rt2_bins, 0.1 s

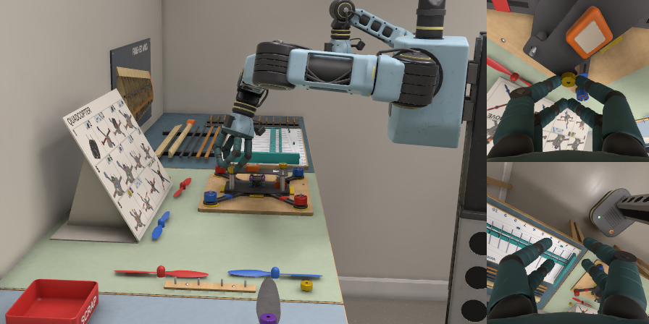R 325 -424 254, 0 0 -100, -70 71 0, 42, tips 19 -29 131, 19 29 131, -19 29 131, -19 -29 131. L 517 62 88, 18 31 -93, -87 50 0, 16, tips 19 17 131, 19 -15 131, -19 -6 128, -19 6 128. Base. Camera 9 1534 509, 29 -92 -26, -95 -31 2

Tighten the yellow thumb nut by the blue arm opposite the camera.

0 128 128 128 128 128 128 159 128 128 128 128 128 128 128 128 128 128 128 128 129 127 128 127 128 105 253 128 128 128 128 128 128 128 128 128 128 128 128 128 128 128
